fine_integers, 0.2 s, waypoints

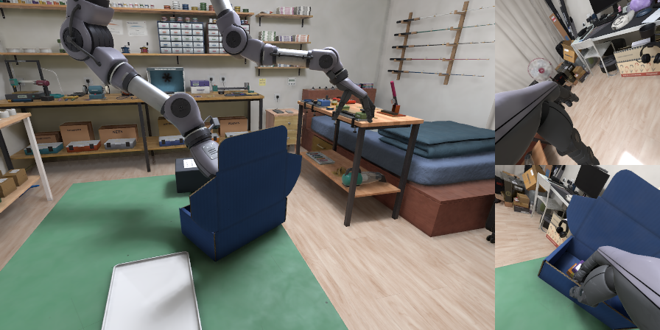R 271 -293 51, 5 9 -99, 86 -51 0, 0, tips 15 41 124, 21 53 125, 5 53 125, -11 52 121, -29 50 109. L 600 165 163, 0 0 -100, -100 0 0, 96, tips 15 12 123, 26 -105 124, 5 -106 125, -16 -106 122, -40 -102 103. Base. Camera 447 -854 358, -20 91 -36, 98 22 0
27111,-29269,5120,-26829,-15243,-1437,0,1505,4070,12403,2098,5340,12492,500,5263,12526,-1119,5191,12149,-2867,4994,10901,60030,16537,16276,-22210,22213,-5,9600,1501,1197,12309,2592,-10542,12444,500,-10618,12530,-1612,-10633,12168,-3972,-10202,10319,0,0,0

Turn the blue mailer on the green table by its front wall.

27954,-29422,5146,-27747,-13622,-1502,29,1808,6191,11474,1998,4331,12078,500,4729,12255,-1127,4947,12087,-2871,4817,10843,60031,16529,16279,-22210,22218,-6,9600,1500,1196,12309,2592,-10542,12444,500,-10618,12530,-1612,-10633,12168,-3972,-10202,10319,-6,17,-3
